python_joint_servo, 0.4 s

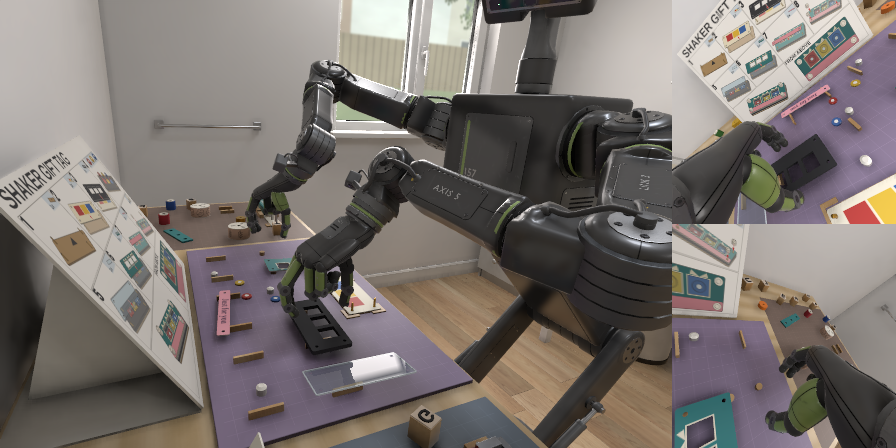R joints 114 39 -127 116 -114 84 -53, 474 -241 60, -1 0 -100, 65 -76 -1, 58, tips 15 10 124, 24 83 125, 6 84 125, -10 40 66, -21 39 60. L joints 72 34 -78 116 39 -90 76, 483 85 52, 2 2 -100, -100 1 -2, 67, tips 15 -6 125, 24 -88 125, 6 -88 125, -10 -40 66, -22 -39 59. Torso joints 336. Base. Camera 683 568 345, -40 -86 -31, -91 40 5
right.servo_j([1.988, 0.685, -2.220, 2.016, -1.981, 1.459, -0.927])
right.gripper.move(0.058)
right.move_thumb(0.015, 0.010, 0.124)
right.move_index(0.024, 0.083, 0.125)
right.move_middle(0.006, 0.084, 0.125)
right.move_ring(-0.010, 0.040, 0.066)
right.move_little(-0.021, 0.039, 0.060)
left.servo_j([1.254, 0.595, -1.368, 2.025, 0.689, -1.571, 1.331])
left.gripper.move(0.067)
left.move_thumb(0.015, -0.006, 0.125)
left.move_index(0.024, -0.088, 0.125)
left.move_middle(0.006, -0.088, 0.125)
left.move_ring(-0.010, -0.040, 0.066)
left.move_little(-0.022, -0.039, 0.059)
torso.move(0.336)
base.move(0.000, 0.000, 0.000)

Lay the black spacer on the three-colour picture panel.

right.servo_j([1.984, 0.734, -2.212, 2.032, -2.028, 1.432, -1.008])
right.gripper.move(0.059)
right.move_index(0.024, 0.084, 0.125)
right.move_middle(0.006, 0.084, 0.126)
left.servo_j([1.254, 0.597, -1.367, 2.022, 0.691, -1.569, 1.327])
left.gripper.move(0.068)
left.move_thumb(0.015, -0.005, 0.125)
left.move_middle(0.007, -0.089, 0.125)
left.move_little(-0.021, -0.039, 0.060)
